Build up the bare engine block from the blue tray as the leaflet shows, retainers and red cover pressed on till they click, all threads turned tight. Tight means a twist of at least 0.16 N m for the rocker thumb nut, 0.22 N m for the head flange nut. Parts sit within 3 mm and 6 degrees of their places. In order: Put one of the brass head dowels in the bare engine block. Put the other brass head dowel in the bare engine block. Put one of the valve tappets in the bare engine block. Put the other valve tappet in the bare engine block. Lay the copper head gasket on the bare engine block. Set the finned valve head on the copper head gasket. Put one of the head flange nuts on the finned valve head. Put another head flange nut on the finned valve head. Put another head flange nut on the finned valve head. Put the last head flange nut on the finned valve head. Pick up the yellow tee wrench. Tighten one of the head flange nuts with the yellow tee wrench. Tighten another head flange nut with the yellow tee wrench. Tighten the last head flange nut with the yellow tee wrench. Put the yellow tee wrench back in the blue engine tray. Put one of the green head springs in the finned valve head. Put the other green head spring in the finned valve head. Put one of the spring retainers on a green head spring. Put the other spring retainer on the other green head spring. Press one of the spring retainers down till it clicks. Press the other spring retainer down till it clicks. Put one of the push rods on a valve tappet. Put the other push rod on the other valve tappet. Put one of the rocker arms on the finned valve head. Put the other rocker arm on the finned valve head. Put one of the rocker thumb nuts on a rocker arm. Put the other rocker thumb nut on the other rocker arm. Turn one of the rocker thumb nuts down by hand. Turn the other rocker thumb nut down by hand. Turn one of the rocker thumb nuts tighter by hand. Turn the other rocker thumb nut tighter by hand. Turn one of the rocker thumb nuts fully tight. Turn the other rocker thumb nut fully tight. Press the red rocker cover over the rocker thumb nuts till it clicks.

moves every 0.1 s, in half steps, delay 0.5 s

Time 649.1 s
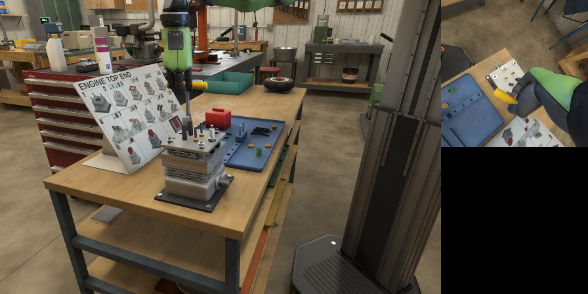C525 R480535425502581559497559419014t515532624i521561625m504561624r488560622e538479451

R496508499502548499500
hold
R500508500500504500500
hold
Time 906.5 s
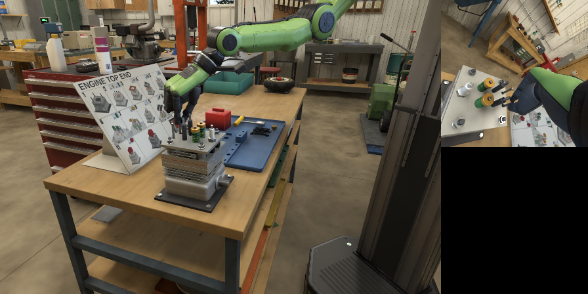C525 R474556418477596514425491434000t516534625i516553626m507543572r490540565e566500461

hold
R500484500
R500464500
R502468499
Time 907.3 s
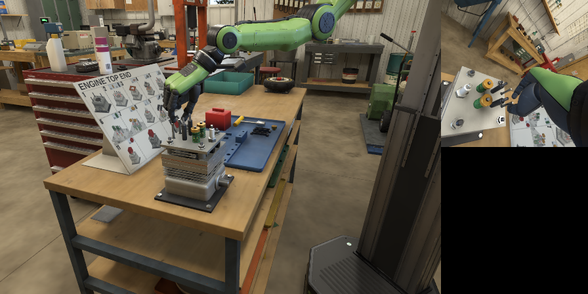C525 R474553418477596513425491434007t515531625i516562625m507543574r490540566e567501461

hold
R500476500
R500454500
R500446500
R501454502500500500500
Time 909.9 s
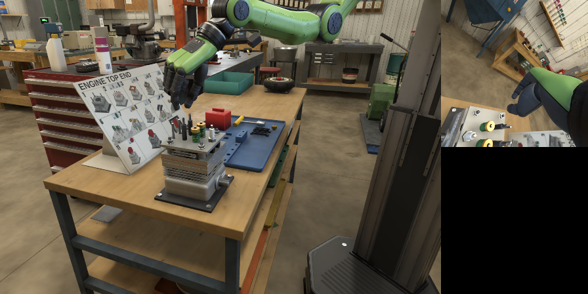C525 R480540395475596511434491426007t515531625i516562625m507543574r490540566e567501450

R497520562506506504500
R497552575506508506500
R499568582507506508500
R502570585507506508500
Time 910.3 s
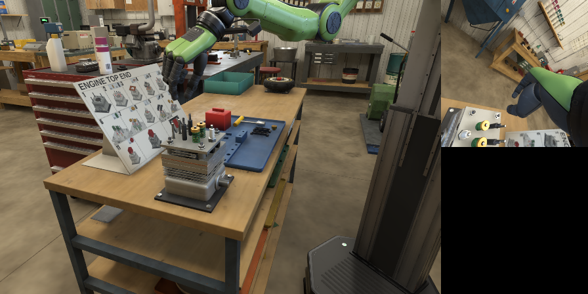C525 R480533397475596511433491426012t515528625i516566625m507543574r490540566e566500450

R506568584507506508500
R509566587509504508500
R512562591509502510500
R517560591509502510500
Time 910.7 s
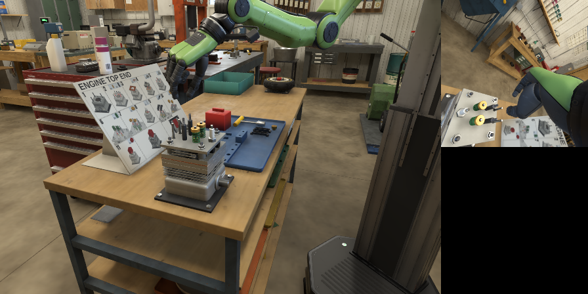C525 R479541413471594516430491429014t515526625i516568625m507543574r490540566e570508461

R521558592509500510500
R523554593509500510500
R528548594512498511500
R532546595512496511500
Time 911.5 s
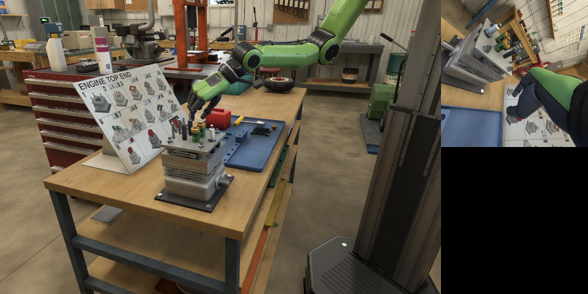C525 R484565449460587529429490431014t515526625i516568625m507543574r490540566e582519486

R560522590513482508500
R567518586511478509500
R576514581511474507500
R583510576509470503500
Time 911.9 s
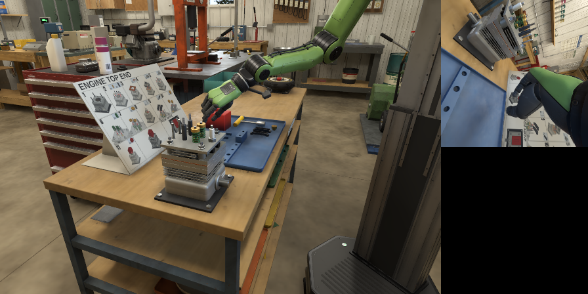C525 R493574469452581533434491426014t515526625i516568625m507543574r490540566e592520504

R592502563508468499500
R597500553506466498500
R599504542503468495500
R596514532501474491500
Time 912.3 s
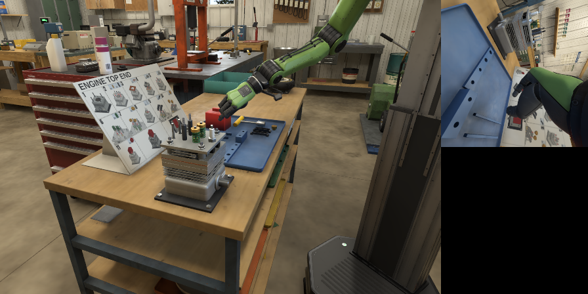C525 R508578490441574532448495415014t515526625i516568625m507543574r490540566e606512529

R576538520499492492500
R549560509498510494500
R525564500499516498500
R509554495502512499500
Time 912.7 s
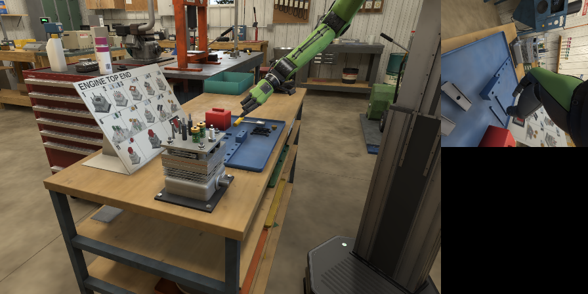C525 R528579502435574519470499404014t515526625i516568625m507543574r490540566e614498546

R501532497
R500512500500502500500
hold
hold
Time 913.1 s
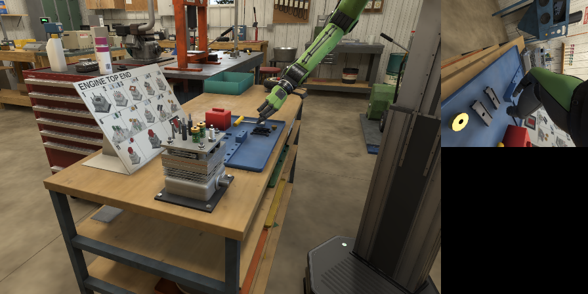C525 R539588504438576519470499405014t515526625i516568625m507543574r490540566e620499546

hold
hold
R501510497501498502500
R503520497501498504500
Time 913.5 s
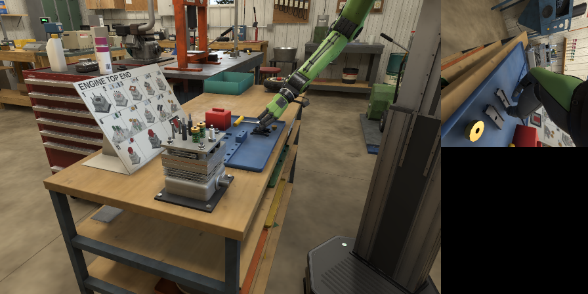C525 R540594504439576521467500406014t515526625i516568625m507543574r490540566e623505540

R503524497501500504500
R501522497
hold
R500504500
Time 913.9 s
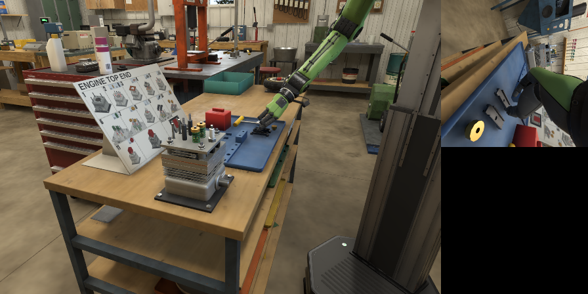C525 R540594504439576522467500406014t515526625i516568625m507543574r490540566e623505540

hold
hold
hold
hold
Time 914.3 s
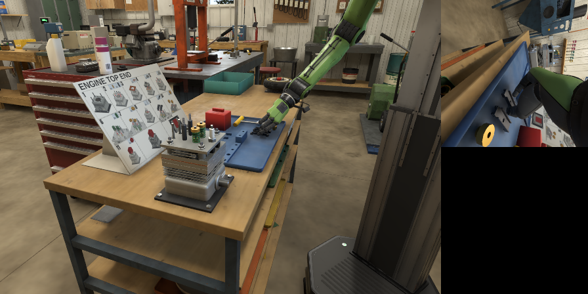C525 R540599504437574522467500406014t515526625i516568625m507543574r490540566e624509535

R500502500502500499500
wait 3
Rt500507500i500496500
hold
Rt500506500i500496500
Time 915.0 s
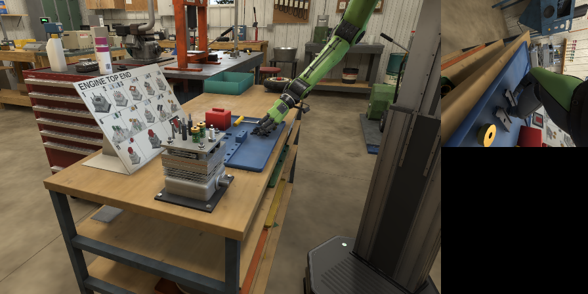C525 R540599504437574523467500406014t515526625i516568625m507543574r490540566e624509535

Rt500506499i500496500
Rt500500499i500496500
Rt500504499i500497499
Rt501509497i501492497m500500498r500501498
Rt501515496i501489496m500500497r500500497
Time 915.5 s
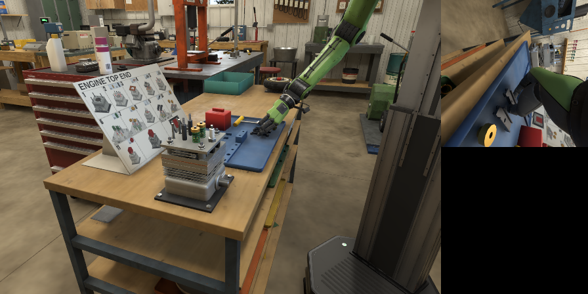C525 R540599504437574523467500406007t515532625i516565625m507543574r490540566e624509535

Rm500500497r500500497
Rt501513496i502489497m500500497r500500497
Rm500500497r500500497
Rm500500497r500500497
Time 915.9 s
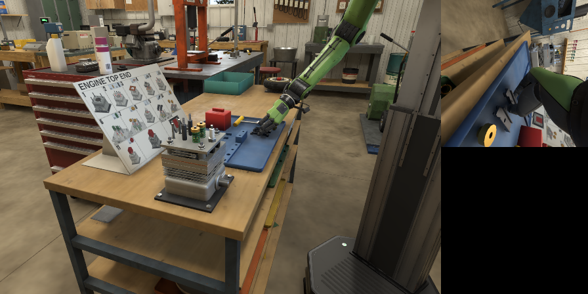C525 R540599504437574523467500406006t515532625i515563625m507543574r490540566e624509535

hold
Rm500500497r500501497
hold
Rt501511496m500500497r500501498
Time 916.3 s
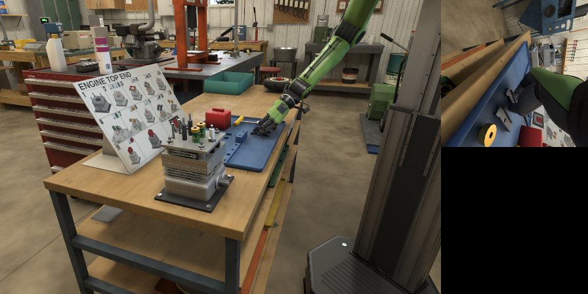C525 R540599504437574523467500406004t515534624i515563625m507544570r490540562e624509535

hold
R499496498m500501498r500501499
R499488498
R500476500499498498500
R503466501499496498500
R503470501499496498500
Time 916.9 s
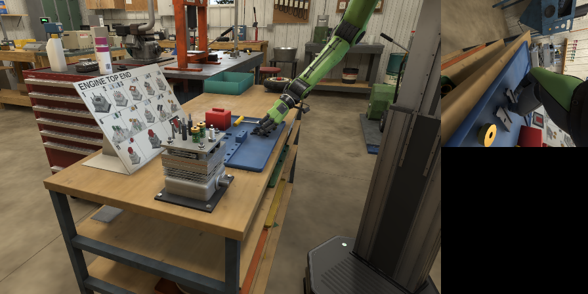C525 R540599504437574523467500406004t515534624i516564625m507544565r490542557e624509535

R500484500
hold
hold
hold
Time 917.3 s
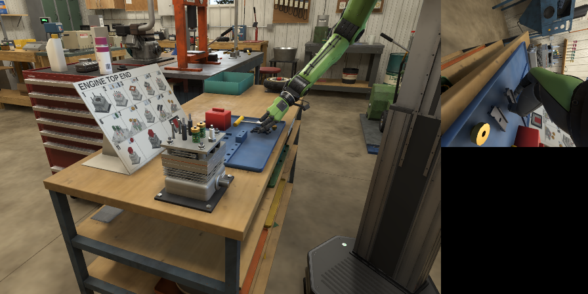C525 R540595504437575522468501405005t515534624i516564625m507545564r490542556e624506539

hold
R489478491501496502500
R471460480502494506500
R447462460505500509500
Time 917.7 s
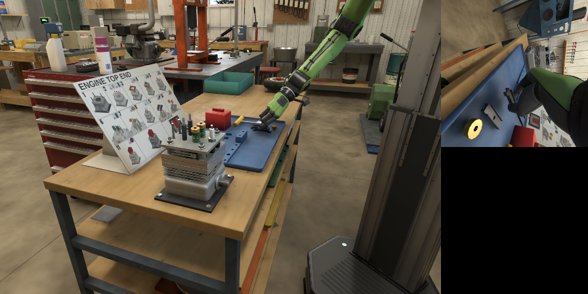C525 R540593504437575521469500405005t515534624i516564625m507545564r490542556e623504541

R427474442506508511500
R417480426506512511500
R420482421505512509500
R423478417504510505500t501511497i502487496m500500499r500501499
R430474418503510503500
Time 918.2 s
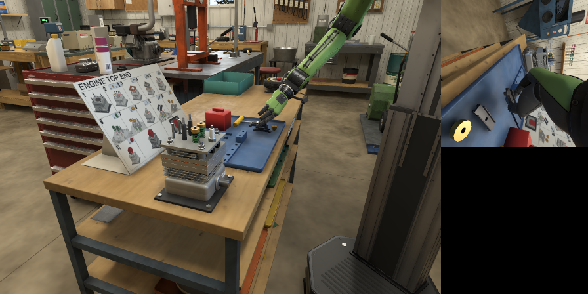C525 R536587501435573520471501404005t515534624i516563625m507545564r490542556e620504541

R435470416501508502500
R438464413501504502500
R442460411501502502500
R447456412500502500500
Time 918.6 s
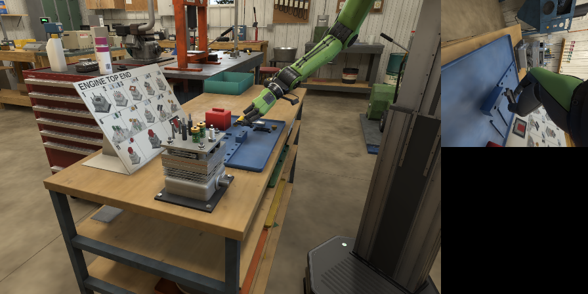C525 R521584488432569527465502406005t515534624i516563625m507545564r490542556e616513530

R453452412
R457448413497500499500
R459444412497498499500
R464440413499496498500
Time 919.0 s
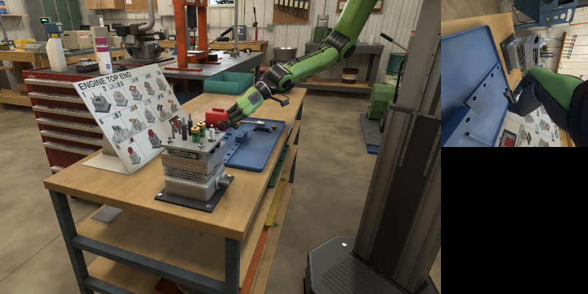C525 R505576468433567532459503409005t515534624i516563625m507545563r490543555e605522509

R468436412499494498500
R473434414497494499500
R475432416497492499500
R480432418499492498500
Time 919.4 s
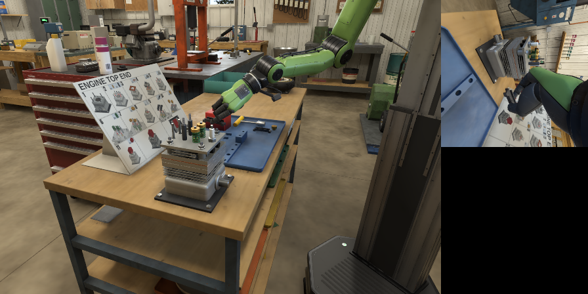C525 R496567451433567532459502409005t515534624i516563625m507545563r490543555e598524496

R485444425499492498500
R488462437497492499500
R493494458498494501500
R498520480500496500500
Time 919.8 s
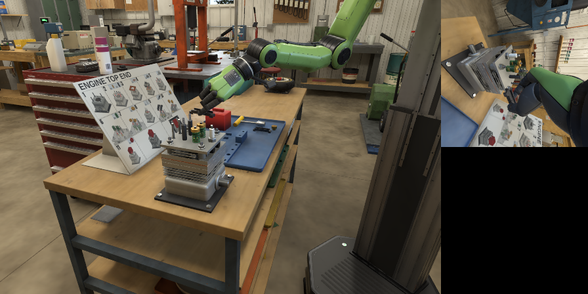C525 R488552431433569528463502407005t515534624i516563625m507545563r490543555e587521477

R500520494
hold
hold
hold
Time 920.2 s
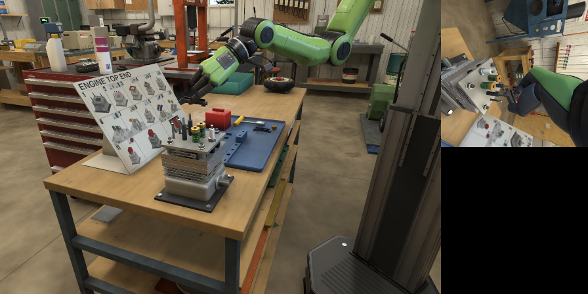C525 R484542416432570524468501405005t515534624i516563625m507545563r490543555e583517466

R502500499
hold
hold
R498504501497502499500
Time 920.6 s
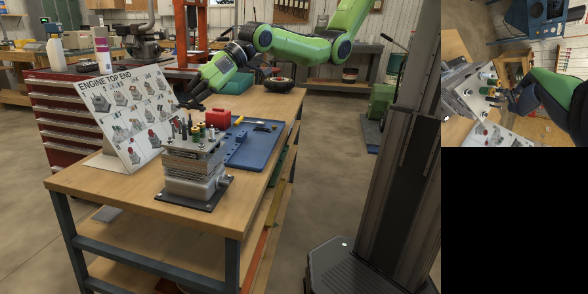C525 R484545415432570523470502405005t515534624i516563625m507545563r490543555e583517466

R495508504497504497500
R495512504
R496514501
hold
R500502500
hold
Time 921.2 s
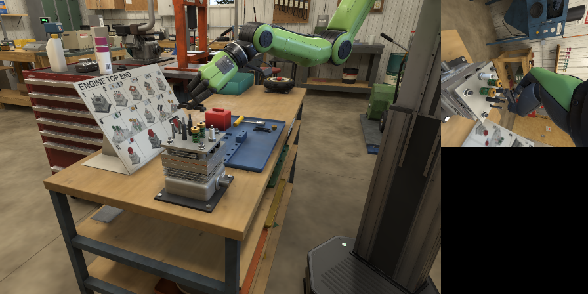C525 R484546414432570523469501405005t515534624i516563625m507545563r490543555e583517466

hold
hold
R501504502
R499508503
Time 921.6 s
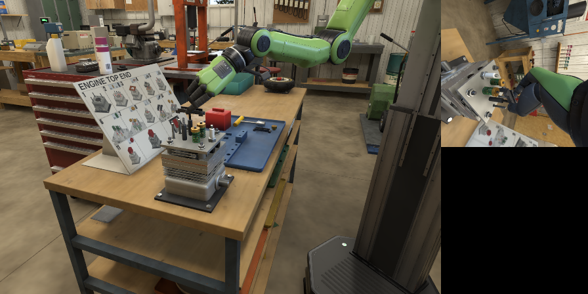C525 R483548415433571523468501405005t515534624i516563625m507545563r490543555e582517466

R498508501
R499506498498500501500
hold
hold
Rt503512497i501488496
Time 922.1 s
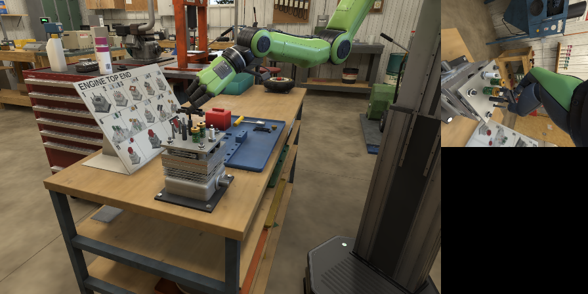C525 R483549415433571523468501405005t515534624i516563625m507545563r490543555e582517466

hold
hold
R500506500
R501514502
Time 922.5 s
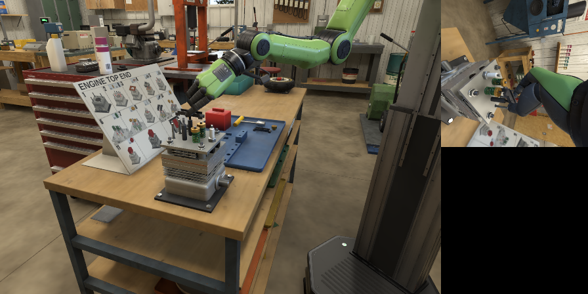C525 R483550415433571523468500405005t515534624i516563625m507545563r490543555e582517466

R500516500t500512496
R502512499
R502506499
hold
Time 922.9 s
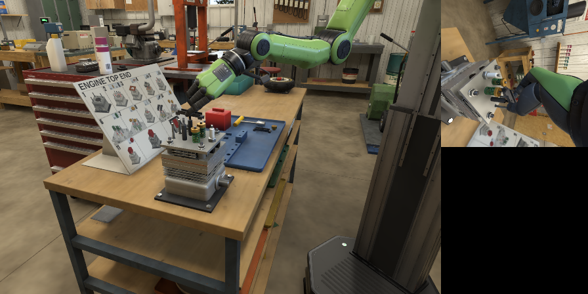C525 R483550415433571523468500405005t517533625i515562625m507545563r490543555e582517466

hold
R500498500
hold
hold
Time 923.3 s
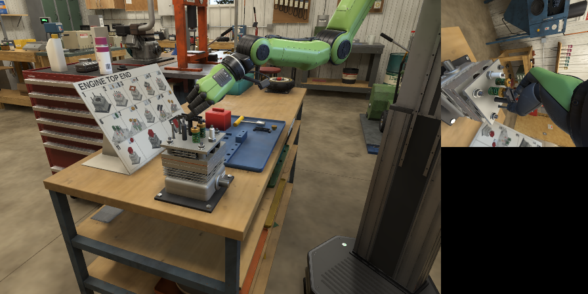C525 R483553415433571523468500405005t516533624i515563625m507545563r490543555e583517466

Rt500506498i501494498
Rt500501500i500500501
Rt500499500i500502500
Rt500497500i500502500
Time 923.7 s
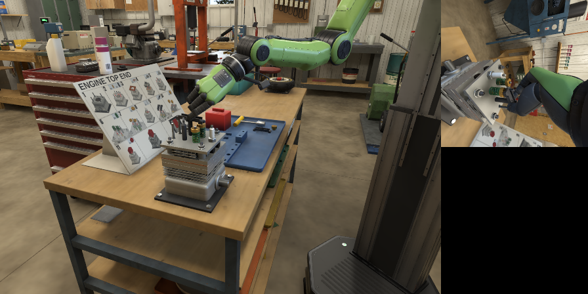C525 R483553415433571523468500405005t516533624i515563625m507545563r490543555e583517466

hold
hold
Rt500497500m500499503r500499503
Ri500499500m500499507r500497506
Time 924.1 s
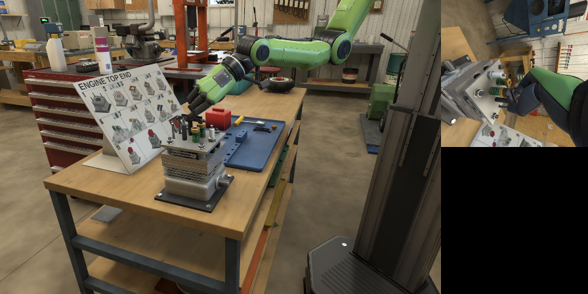C525 R483553415433571523468500405007t516532625i515564626m507545563r490543555e582517466

R500494500m500498507r500498507
R500482500t499500500i499500500m500498504r500498506
R500474500i499500500m499499503r500500504
R500472500r500500503
R500478500
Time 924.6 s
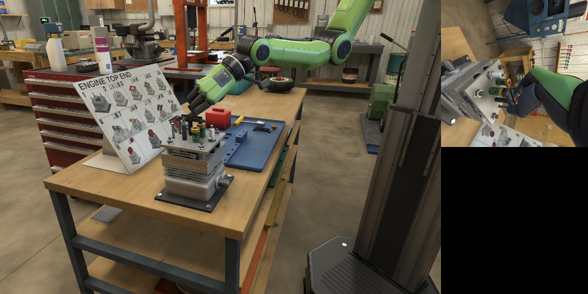C525 R483553415433571523468500405011t516529625i515566625m507544563r490543556e582517466

Rm500501502
hold
hold
Rm500501501
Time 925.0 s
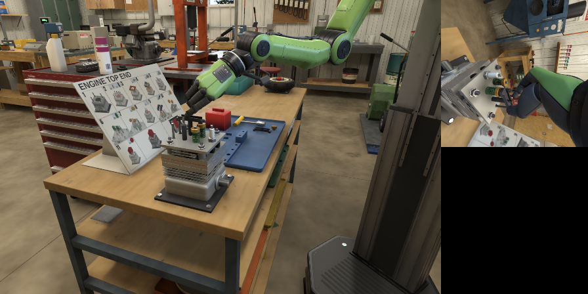C525 R483550415433571523468500405011t515528625i515565625m507542570r490540564e582517466

Rm500501501
Rm500501501
hold
hold
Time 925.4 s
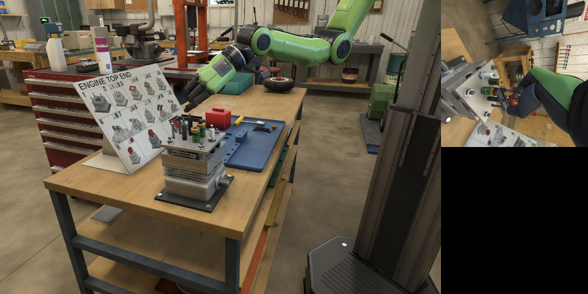C525 R483547415433571523467500405011t515528625i515566625m506543573r490540566e582517466

R500480506500502500500t500497500i500503500
R501466516500504500500
R505482536500506500500
R510512558502508499500
R514540575503510501500
R516558583501510502500
R519564586501508502500
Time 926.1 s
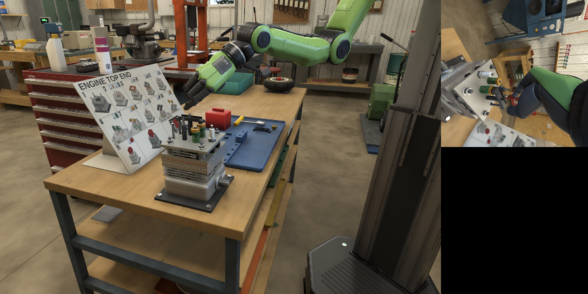C525 R483544416433571524467500406014t515527625i515567625m506544574r490540566e582517466

R521560586503508503500
R525558586503506503500
R530556589503504503500
R533552590503504503500
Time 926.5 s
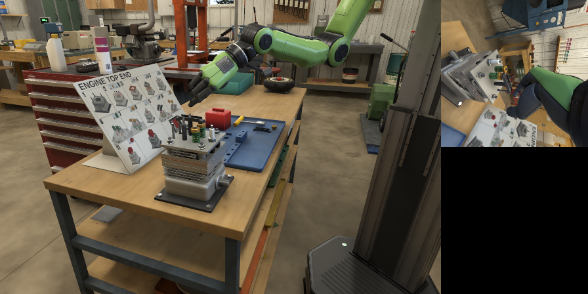C525 R486550431435570529460501408016t515525625i515568625m506544574r490540566e586521478

R537548591
R541544590
R544542591501500502500
R548538590501498502500
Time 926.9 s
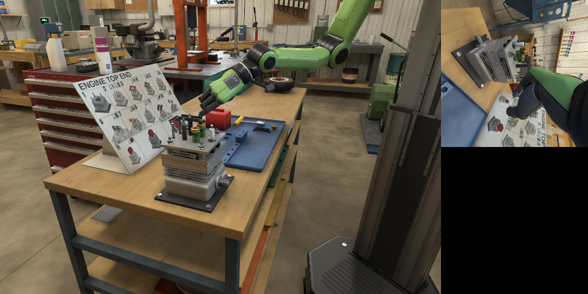C525 R490562447435569533456501410016t515525625i515568625m506544574r490540566e592523490

R554534590502496499500
R557528587502494499500
R561524586499490498500
R567520584497490497500
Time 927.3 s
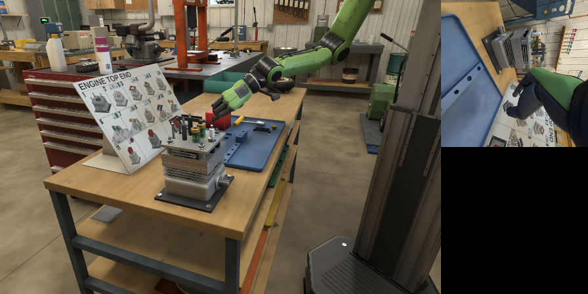C525 R500573469434567534455502411016t515525625i515568625m506544574r490540566e602521511

R572516580498488492500
R579512576497486490500
R581508571494484487500
R586506565493484483500
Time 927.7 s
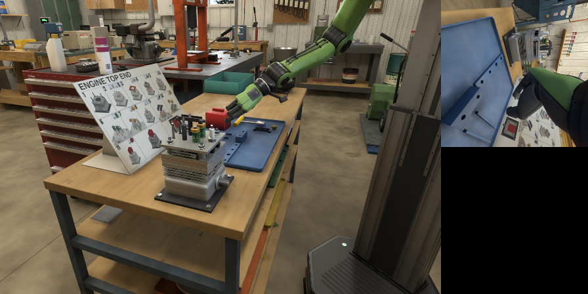C525 R512579488433568531460502408016t515525625i515568625m506544574r490540566e610513529

R585510557492488482500
R567522539493500485500
R546536525496510489500
R524544509499514496500
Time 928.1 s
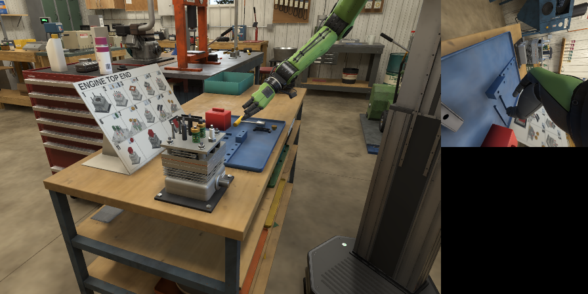C525 R526582502435572523468502405016t515525625i515568625m506544574r490540566e614503541

R508544499501514502500
R501530497
hold
hold
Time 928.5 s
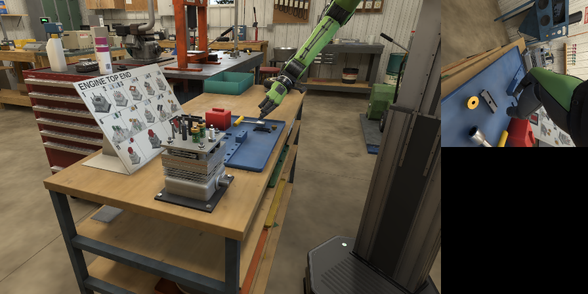C525 R542586513442580516473500404016t515525625i515568625m506544574r490540566e617492552

hold
hold
R498508501503498503500
R498518501504498505500
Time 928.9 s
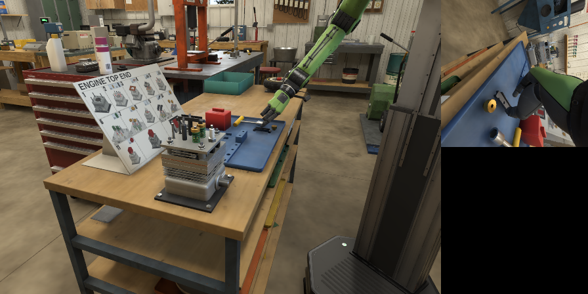C525 R544593513444580520466500406016t515525625i515568625m506544574r490540566e622499546

R498526501502502506500
R500528500501504504500
R499518498
R499506498
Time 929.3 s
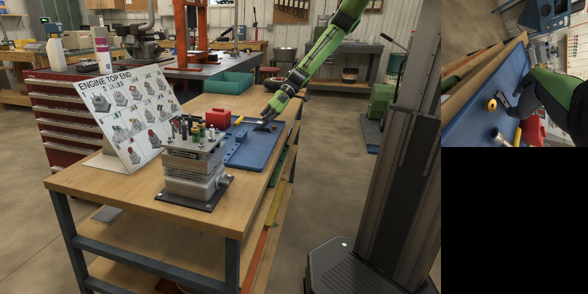C525 R544594514443580521466500406016t515525625i515568625m506544574r490540566e622500545

hold
hold
R502500499
hold
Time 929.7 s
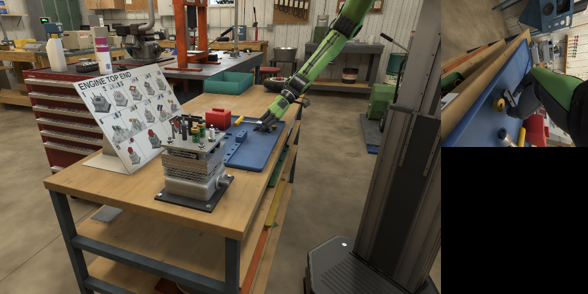C525 R544599514441578522465500406016t515525625i515568625m506544574r490540566e623504541

hold
R500500500
Rt500506500i500496500
Ri500495500
Rt500506500i500495500
Rt500505500i500494500
Rt500503500i501495500
Rt500503499i500497499
Rt501508497i501493497m500500499r500500499
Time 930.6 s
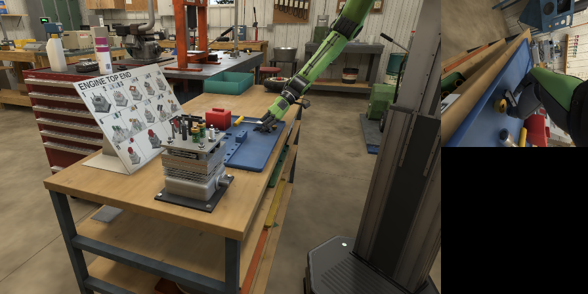C525 R544599514441578522465500406014t515526625i515568625m506544574r490540566e623504541

Rt501513496i502489496m500500497r500500497
Rt501514496i502487496
Rm500500497r500500497
Rm500500497r500500497
